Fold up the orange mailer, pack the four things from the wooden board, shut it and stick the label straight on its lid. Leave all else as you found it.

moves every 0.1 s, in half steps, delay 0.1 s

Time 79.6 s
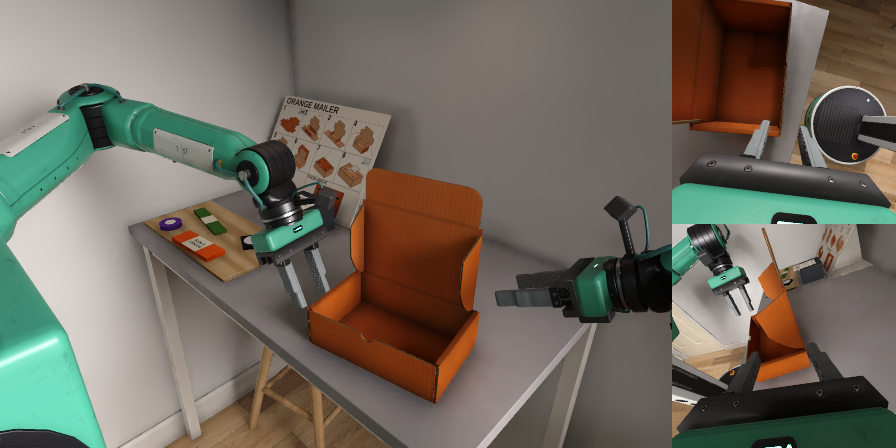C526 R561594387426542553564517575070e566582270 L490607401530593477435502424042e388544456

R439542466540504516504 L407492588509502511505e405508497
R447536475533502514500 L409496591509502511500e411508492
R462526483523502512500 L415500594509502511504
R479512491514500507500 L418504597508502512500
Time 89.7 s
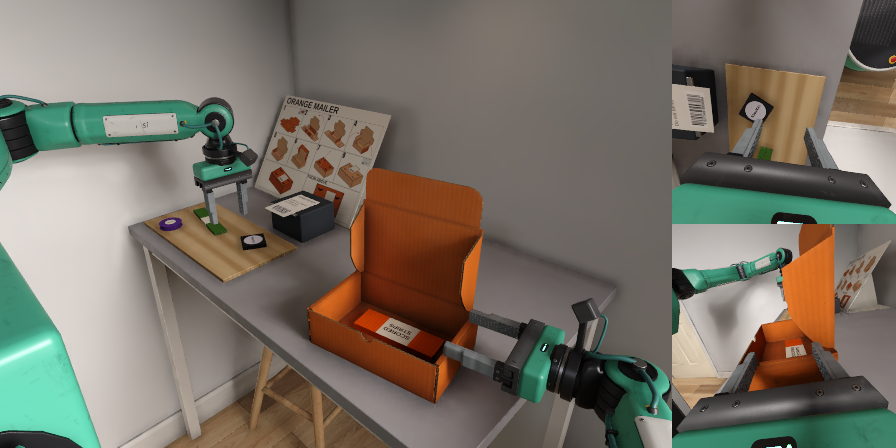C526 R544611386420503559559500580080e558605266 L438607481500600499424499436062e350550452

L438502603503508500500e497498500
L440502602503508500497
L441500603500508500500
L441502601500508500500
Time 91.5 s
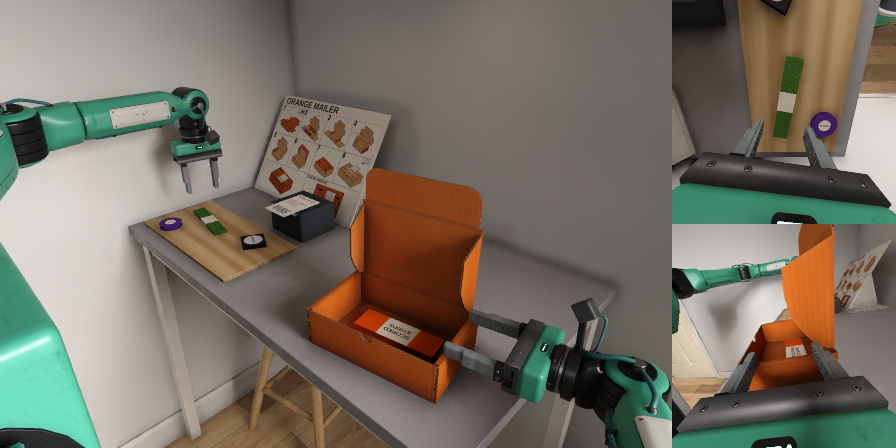C526 R544611386420503559559500580080e558605266 L413608525500600500416500445059e353552453

L498528501
L495560504
L494576505
L495572504500500500494
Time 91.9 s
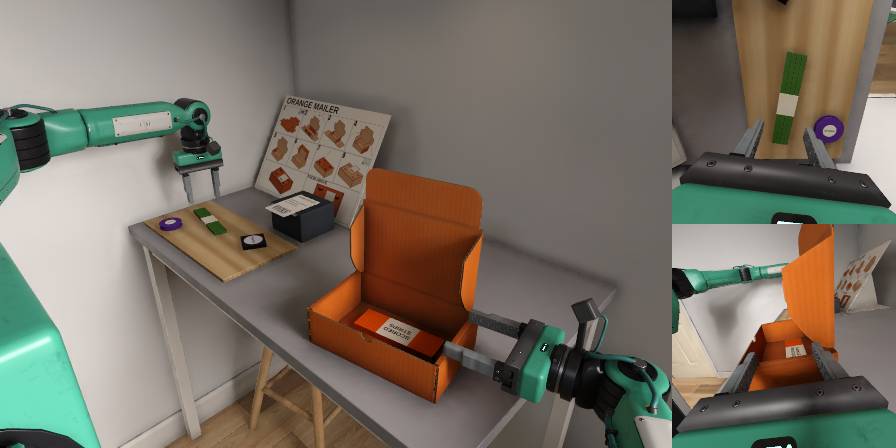C526 R544611386420503559559500580080e558605266 L412617526500600500416500445059e354554454

L498556501e511516504
L500538497501500502485e510504502
L503518497e506506500
L502506499502500499491e504504502
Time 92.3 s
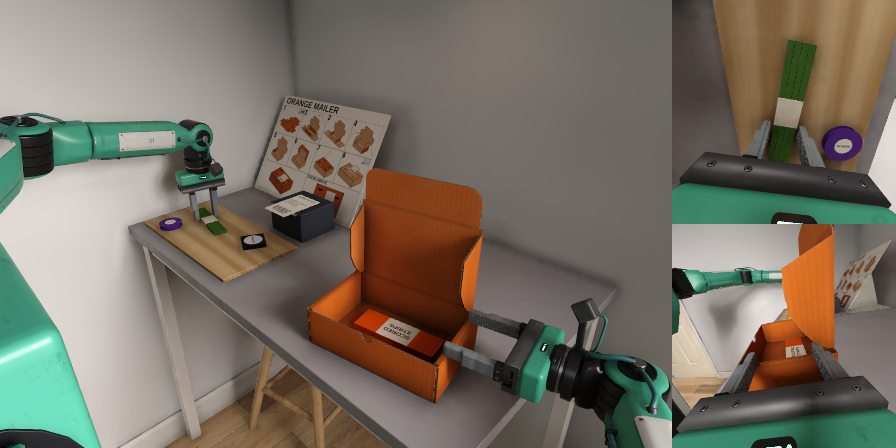C526 R544611386420503559559500580080e558605266 L412629526499600500416499445039e355557454

L499502498
L499502498500500500500
hold
L499502498500500500496
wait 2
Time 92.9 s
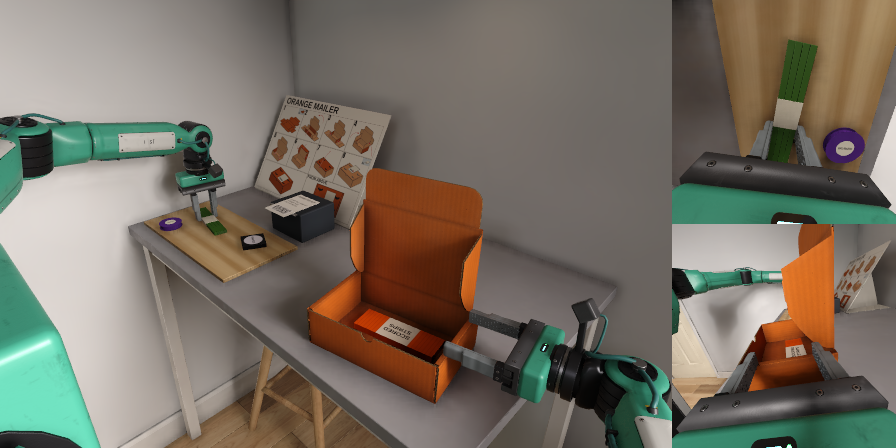C526 R544611386420503559559500580080e558605266 L412629526500600500416500445032e355558454

L499474498
L502444496
L513424478500498500500
L526426457498496501500
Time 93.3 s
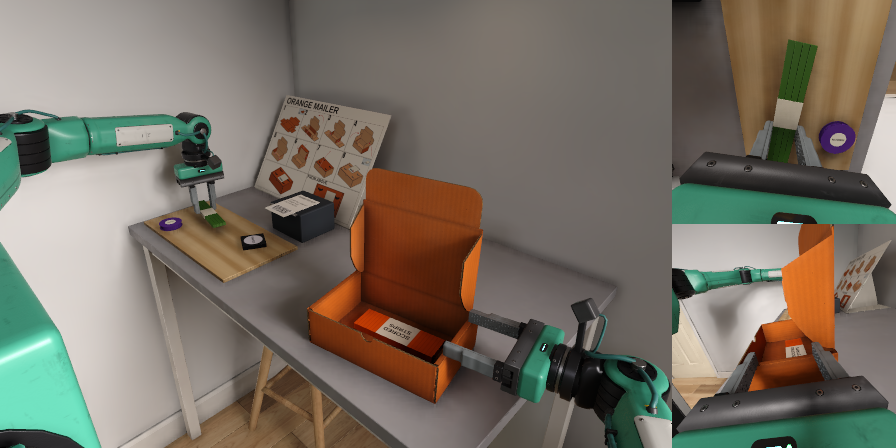C526 R544611386420503559559500580080e558605266 L412622526501600500416500445032e354556454

L542450429500494503500
L557476406500492500500
L563488396500492500500
L563490393499492498500e496492498
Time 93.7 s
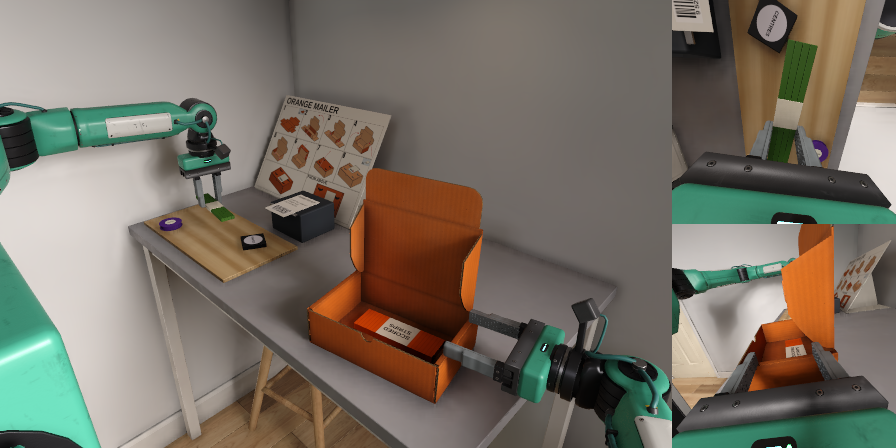C526 R544611386420503559559500580080e558605266 L422613509500600501419500441032e349553452

L565490391499492498500e507490502
L563490393497492500500e514490504
L565492394497492500500e521490506
L566492393500492500500e531488508
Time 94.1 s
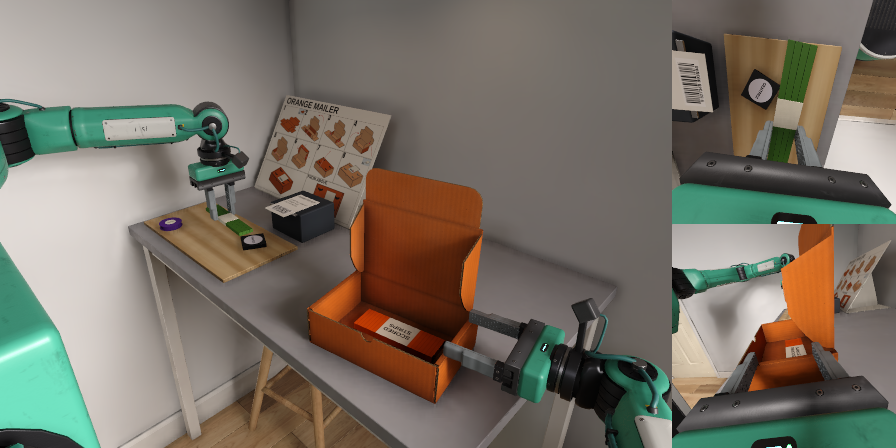C526 R544611386420503559559500580080e558605266 L434611489500600500422500437032e349551452

L565492391500492500500e540488510
L565490394499492498500e546486511
L563490396499492498500e552486511
L563492393500492500500e562482510
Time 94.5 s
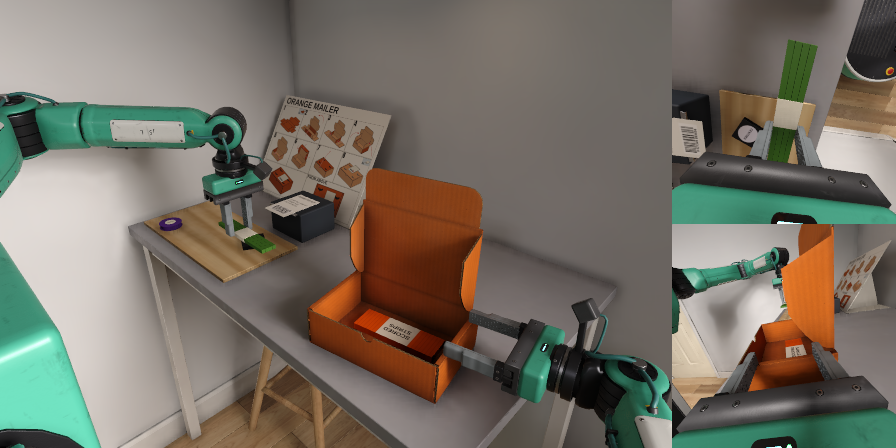C526 R544611386420503559559500580080e558605266 L449609463500600500427500432032e356548454

L563492393500492500500
L563490396497490500500
L564490397497490500500
L567492397499492498500e592478500
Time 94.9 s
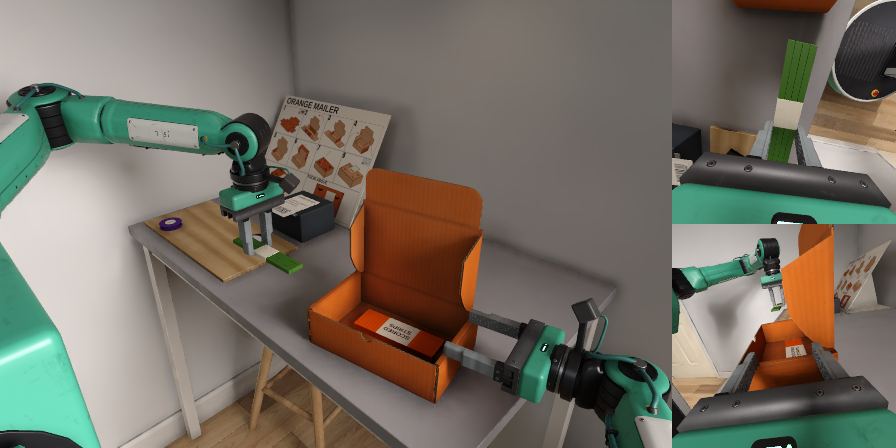C526 R544611386420503559559500580080e558605266 L461607443499600500431500427032e370544456

L573494401499494498500e601478495
L578496407500494500500e606482491
L587498414500492500500e615486483
L594498422500494500500e617490476
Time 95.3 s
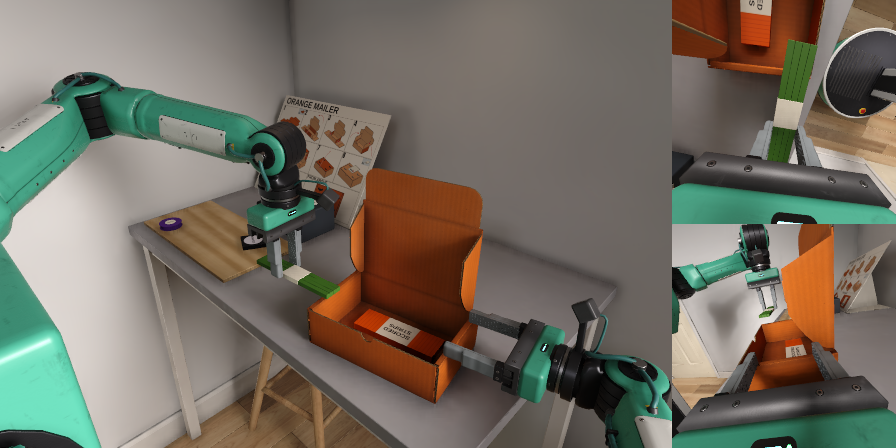C526 R544611386420503559559500580080e558605266 L480606419499600500436499423032e392540455

L599498428500494497500e616496469
L599500431500494497500e612498462
L598506439499494498500e610506456
L593514454e595514458
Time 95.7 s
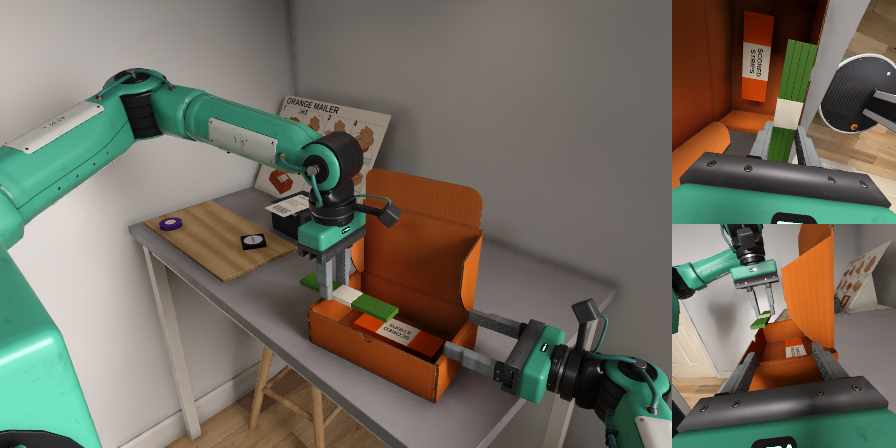C526 R544611386420503559559500580080e558605266 L498606405499600500440500420032e417538448

L573530496502498499500e563522472
L551544535e531530490
L537550555
L531552555
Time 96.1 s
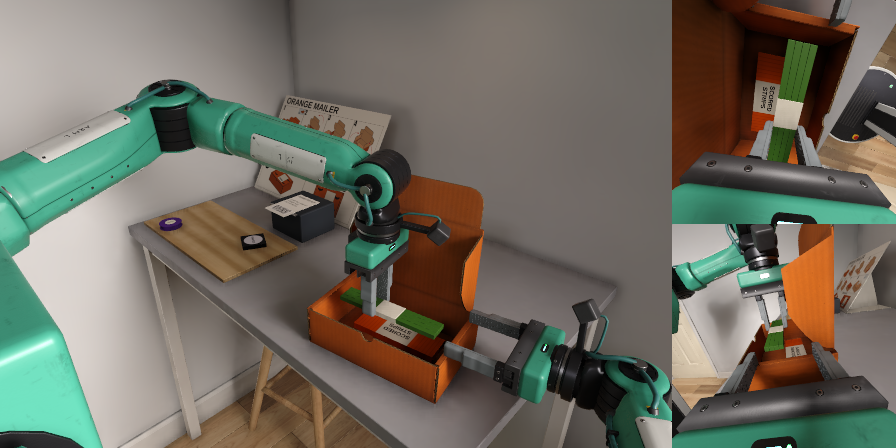C526 R544611386420503559559500580080e558605266 L516614404499600500441499419032e432542441

L523554539
L513554521
L502544509
L498530504499500498513
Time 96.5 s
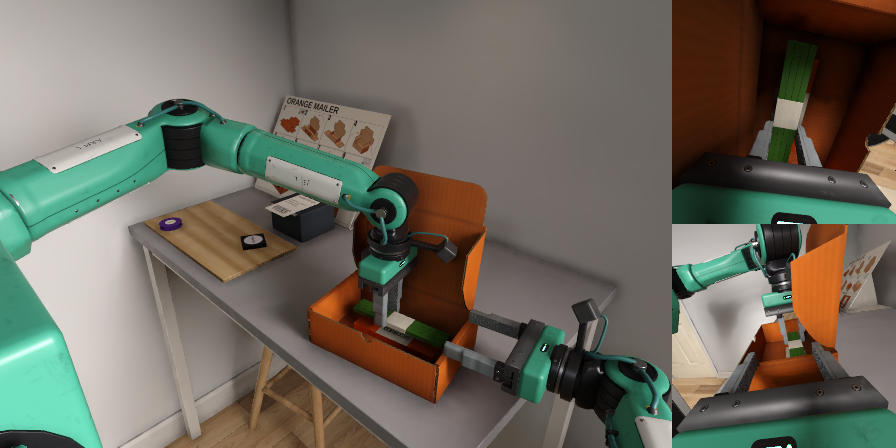C526 R544611386420503559559500580080e558605266 L520624410500600500441500419032e435549441

L497516503
L498504501498500501500
hold
hold
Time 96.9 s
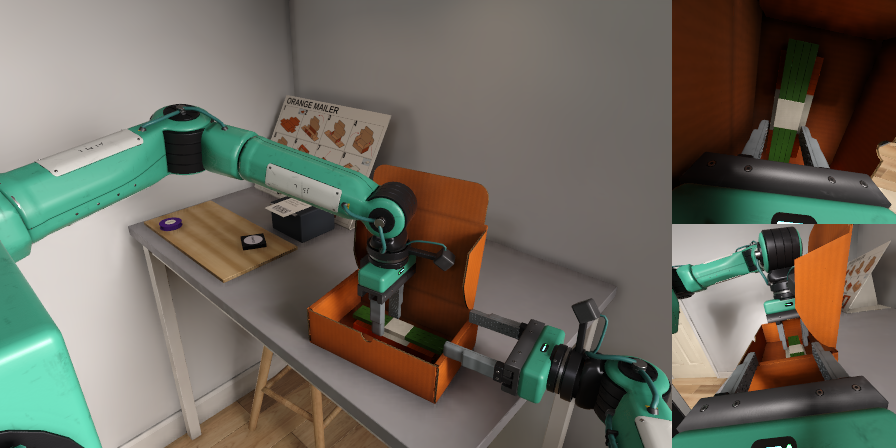C526 R544611386420503559559500580080e558605266 L520628411500600500441500419045e435551441

hold
L500478500
L497452497
L484436482
L469432461
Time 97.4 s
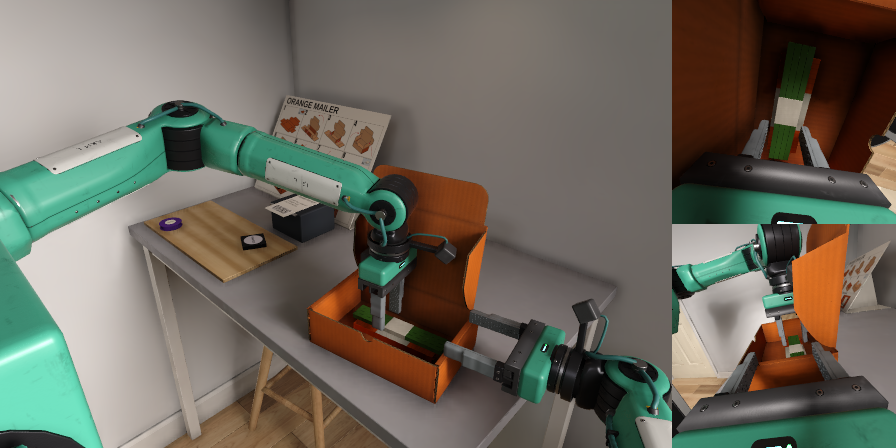C526 R544611386420503559559500580080e558605266 L520623411500600500441500419045e434549441

L456434446
L446438446500498500500e473454505
L424458486500494500500
L407476530498488501500
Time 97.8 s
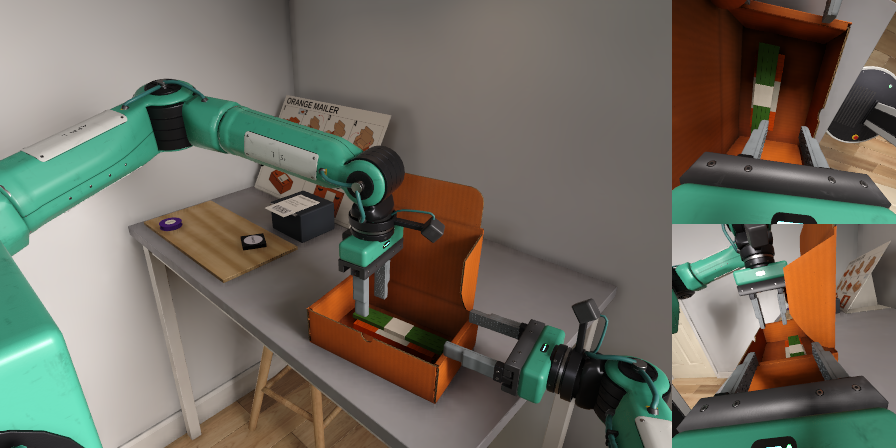C526 R544611386420503559559500580080e558605266 L512609401500600500442500419045e429540442

L398488559498486501500
L397494567498486501500
L399496573498484501500e386502533
L405498579500480503505e387506526
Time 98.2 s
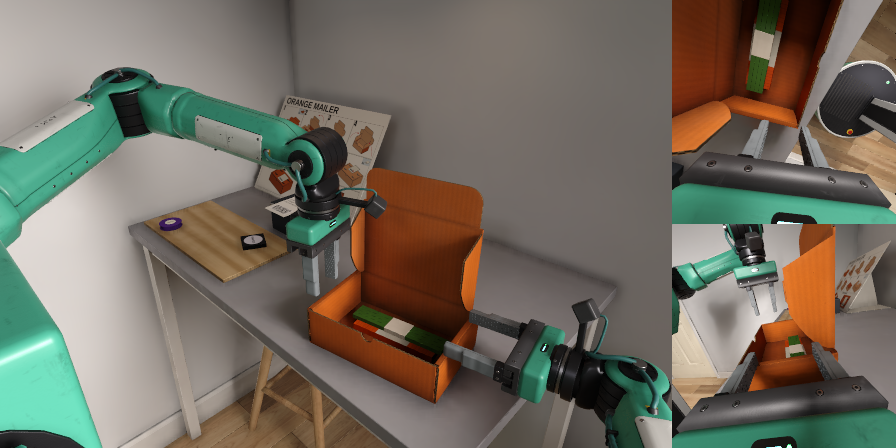C526 R544611386420503559559500580080e558605266 L491605410501600500449500414045e408538451

L417500587501476502500e394508518
L428502597500472500506
L441502606498468501500
L451504611500466503507
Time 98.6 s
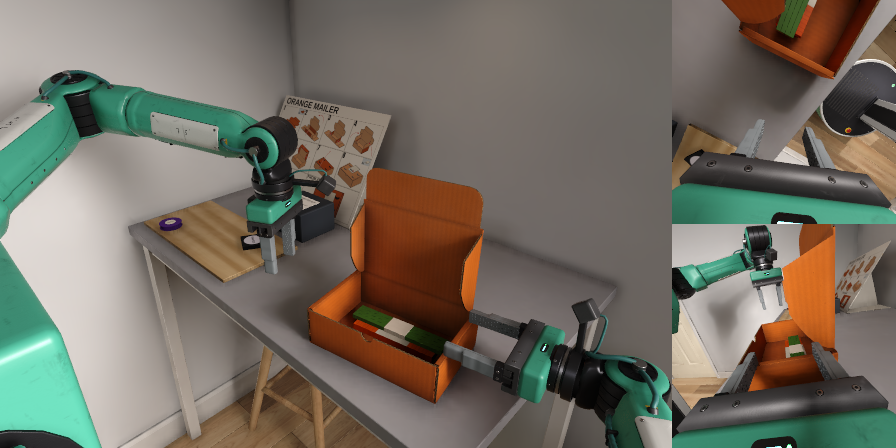C526 R544611386420503559559500580080e558605266 L473605429501600500465500406057e384539455

L458506613501464502500
L459506615501464502507e453508498
L459506615501464502500
L459504612502464499506
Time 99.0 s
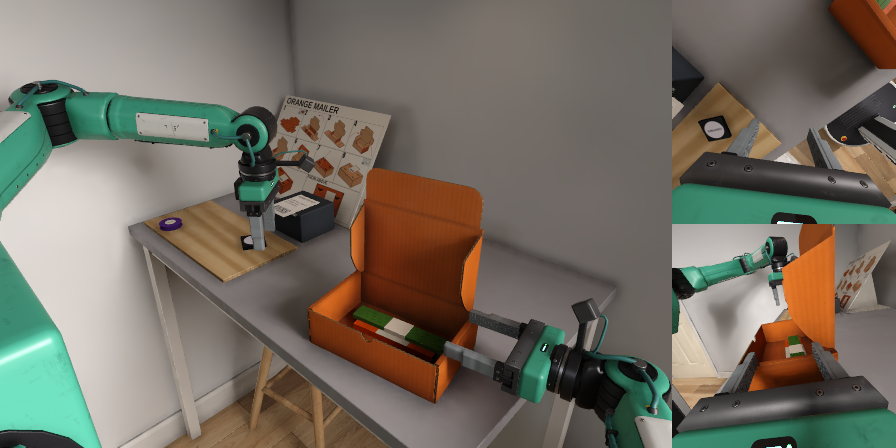C526 R544611386420503559559500580080e558605266 L463606454500600499492499400071e370543455

L459504612502464499500
L461504610503466500504
L467504594501470502500
L475502572501476502500e503500500
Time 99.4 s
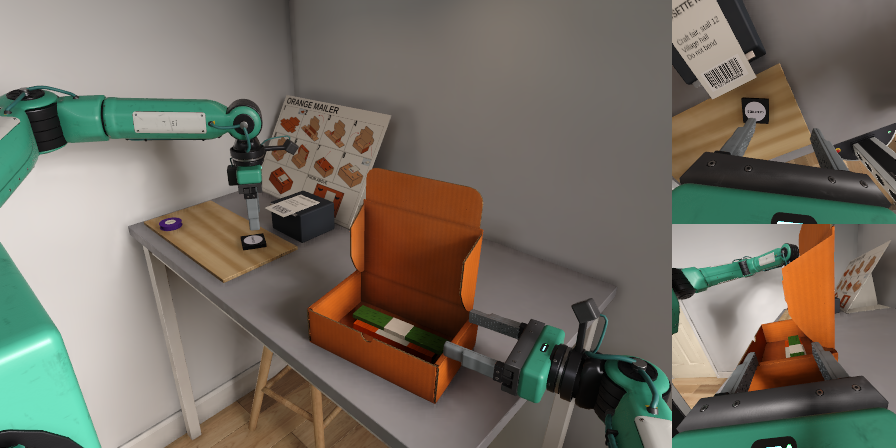C526 R544611386420503559559500580080e558605266 L454608479500600499519499402081e364546455

L487500540503488500500
L498498513502496499500
hold
hold
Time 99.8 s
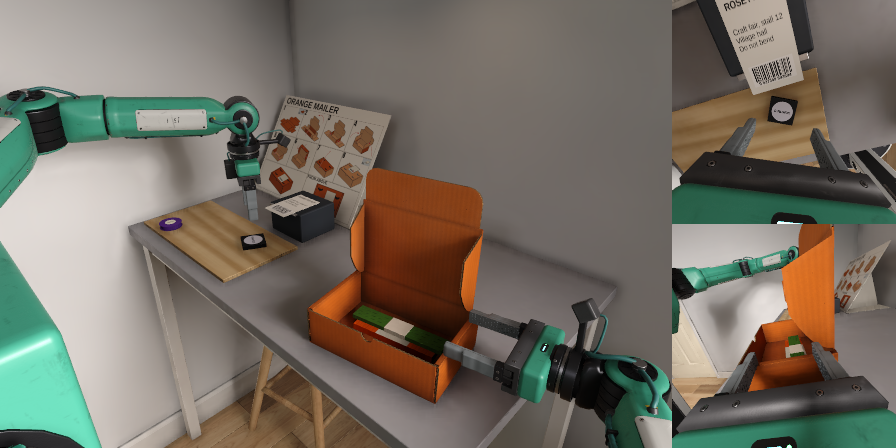C526 R544611386420503559559500580080e558605266 L450608489500600500529500404081e364546455

L500530500501502502500
L498562501
L497576503500502500500
L497572503500502500494
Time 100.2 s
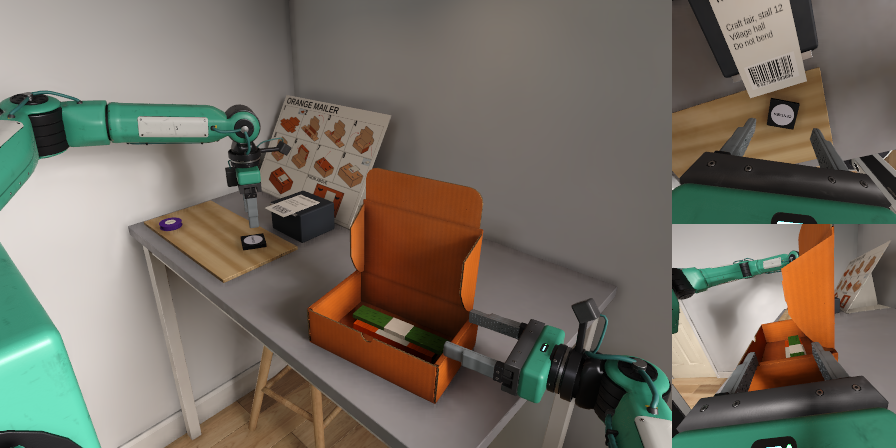C526 R544611386420503559559500580080e558605266 L450615490499600500529500404081e364549455

L498558501500502500500
L502540499502502499486
L500520497502500499500
L499506498500500500491
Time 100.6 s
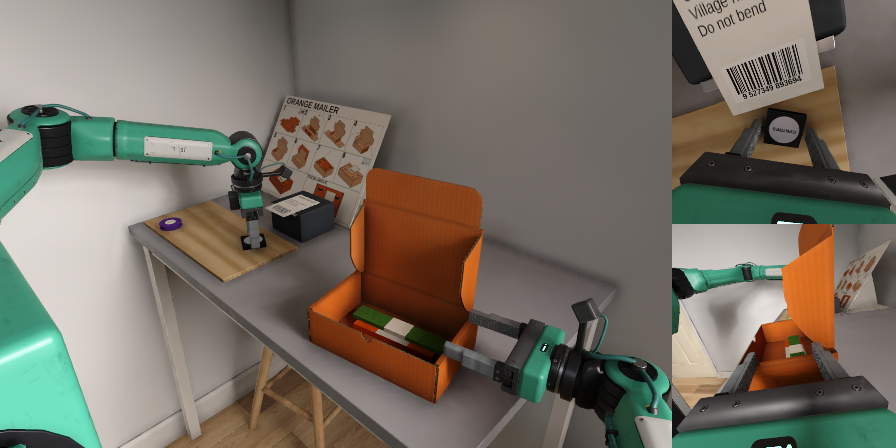C526 R544611386420503559559500580080e558605266 L449628490500600500528500404061e365553456

hold
L502502499
hold
L502502499500500500496
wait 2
L502472499e502484499
